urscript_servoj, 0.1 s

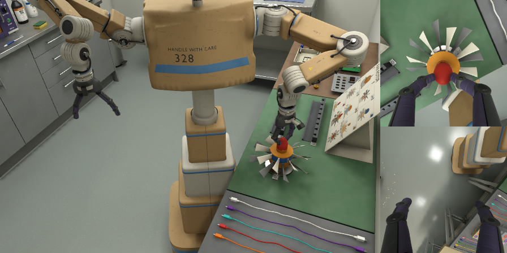R joints -15 132 20 132 -61 28 63, 271 -387 1166, 0 0 -100, 0 100 0, 126, tips 0 -74 146, 0 74 147. L joints 83 50 -116 132 -70 -24 -69, 229 302 934, -1 2 -100, 53 -85 -2, 26, tips 0 20 144, 0 -22 145. Torso joints 636. Base. Camera 1166 -28 1809, -77 -3 -63, 2 100 -8
servoj([-0.2612, 2.2967, 0.3499, 2.3107, -1.0596, 0.4959, 1.1004]) # right
rq_move(0) # right
set_thumb([0.000, -0.074, 0.146]) # right
set_index([0.000, 0.074, 0.147]) # right
servoj([1.4427, 0.8700, -2.0192, 2.3002, -1.2147, -0.4186, -1.2048]) # left
rq_move(203) # left
set_thumb([0.000, 0.020, 0.144]) # left
set_index([0.000, -0.022, 0.145]) # left
set_torso([0.636])
set_base([0.000, 0.000, 0.0000])

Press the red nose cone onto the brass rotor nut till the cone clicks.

servoj([-0.2597, 2.2994, 0.3523, 2.3093, -1.0600, 0.5003, 1.1014]) # right
servoj([1.4237, 0.8753, -2.0235, 2.2856, -1.1946, -0.4335, -1.2291]) # left
rq_move(234) # left
set_thumb([0.000, -0.009, 0.129]) # left
set_index([0.000, 0.023, 0.120]) # left
set_base([0.000, 0.000, -0.0002])
